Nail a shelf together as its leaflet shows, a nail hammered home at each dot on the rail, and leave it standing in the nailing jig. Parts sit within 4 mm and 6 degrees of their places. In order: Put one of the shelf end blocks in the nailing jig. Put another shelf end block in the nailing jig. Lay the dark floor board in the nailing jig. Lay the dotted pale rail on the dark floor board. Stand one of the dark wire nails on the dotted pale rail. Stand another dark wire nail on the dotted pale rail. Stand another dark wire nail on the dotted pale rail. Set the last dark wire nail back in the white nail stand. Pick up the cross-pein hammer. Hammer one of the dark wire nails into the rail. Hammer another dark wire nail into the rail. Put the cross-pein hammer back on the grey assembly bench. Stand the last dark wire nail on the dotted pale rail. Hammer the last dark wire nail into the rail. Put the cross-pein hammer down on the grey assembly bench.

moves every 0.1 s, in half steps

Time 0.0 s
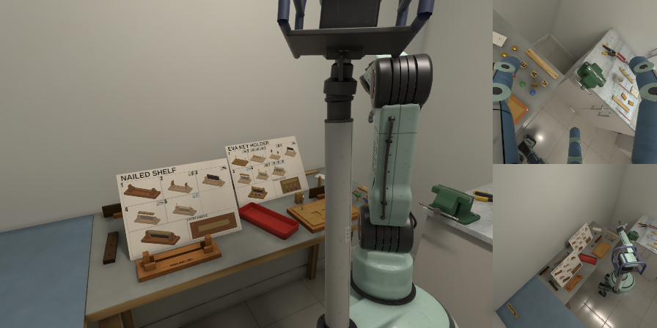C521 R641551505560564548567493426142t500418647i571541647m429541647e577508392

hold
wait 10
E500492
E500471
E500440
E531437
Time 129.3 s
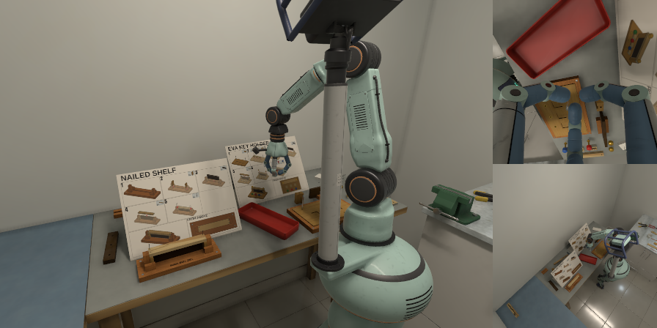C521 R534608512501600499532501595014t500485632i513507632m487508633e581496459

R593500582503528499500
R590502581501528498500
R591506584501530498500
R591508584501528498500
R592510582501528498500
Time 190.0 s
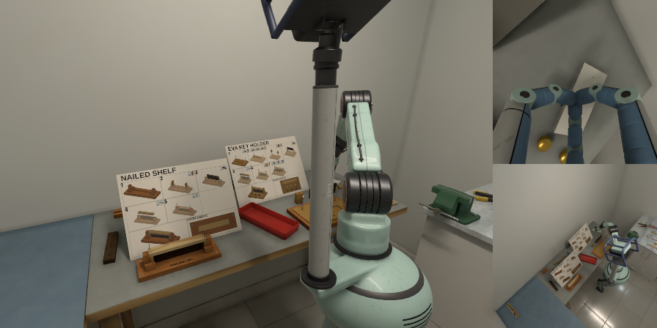C521 R607640595477587545569482570000t500493633i507504633m494504632e601534500

R501496524528482512500
R500500526529484514500m503498498
R500504526530486517500m503498497
R500508526529486519500t500503498i495497497m504498497
R502508527531488519500
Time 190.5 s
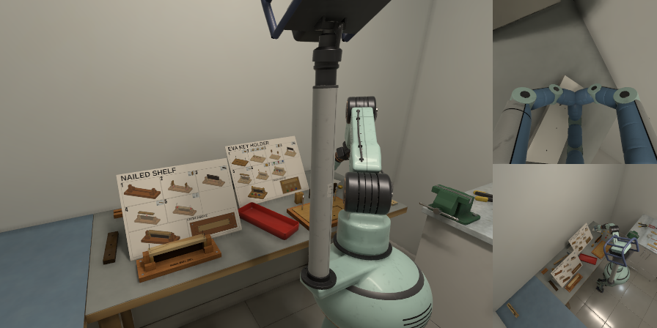C521 R606640602459568561561472574000t500494632i506503633m494504632e608541503

R502508527531490519500
R500510526530490521500
R499510528530488521500
R500512526528488520500
R500516522524492516500
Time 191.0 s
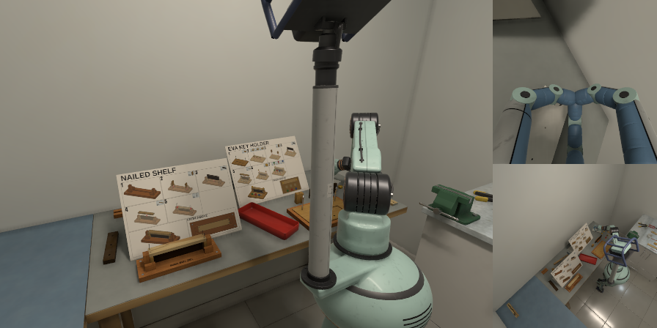C521 R606642610441540570560463571000t500494632i506503633m494504632e615558508

R500518515517494511500
R501520509510496506500
R501518503
R500512500
hold
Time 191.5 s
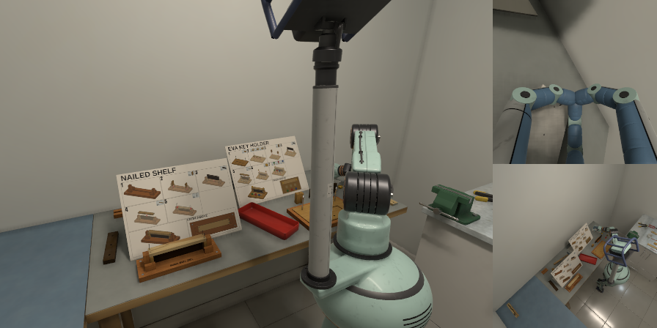C521 R606646612437531571560461570000t500494632i506503633m494504632e618568510

R498500499
hold
hold
R500502500501500498500
R498506499503500497500
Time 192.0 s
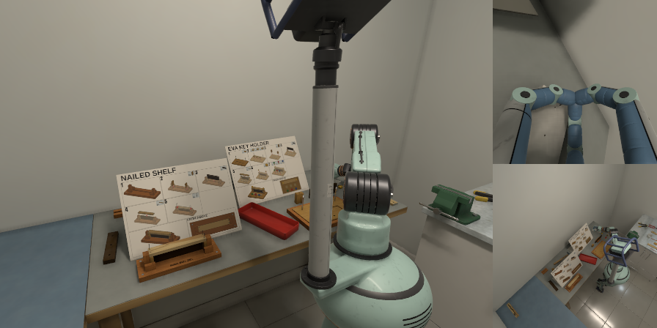C521 R606647612437531572560460570000t500494632i506503633m494504632e617567510

R499506497503498497500
R499506497503498497500
hold
hold
hold
R502502501
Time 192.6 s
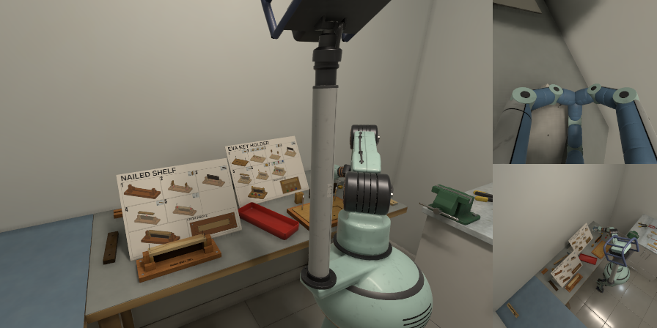C521 R605648612437531572558457569000t500494632i506503633m494504632e617568510

hold
R502504501
R499504502
R500504500
R500502500
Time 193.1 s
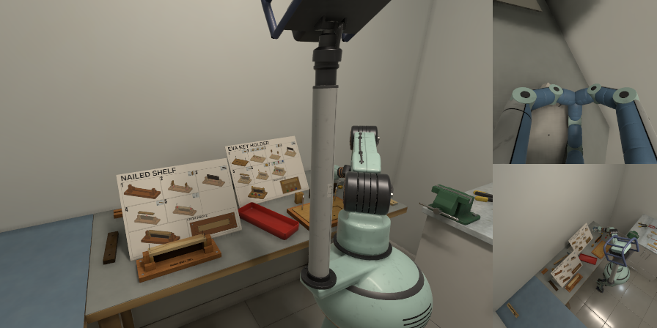C521 R605649612437531572558457569000t500494632i506503633m494504632e618569510

hold
hold
R500502500
R501504498i496498497m503497498
hold
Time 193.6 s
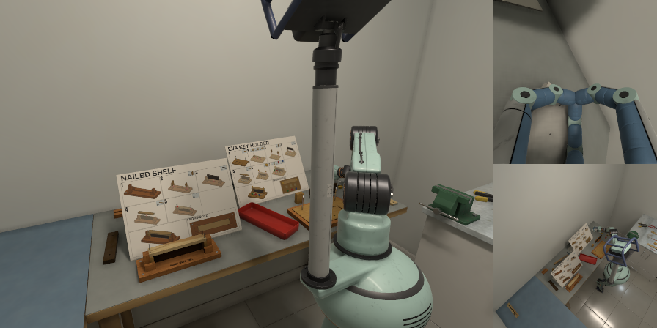C521 R606649612437531572558457569000t500494632i506503633m494504632e618569510

hold
hold
hold
R502502501
R503502499
